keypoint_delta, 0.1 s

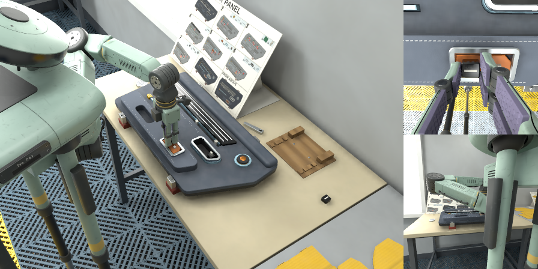R -107 974 1006, 1 100 1, 54 0 -84, 23. Base. Camera 1903, 0 69 72, 100 0 0

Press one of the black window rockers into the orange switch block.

R500497499506500491495500508 B500500500
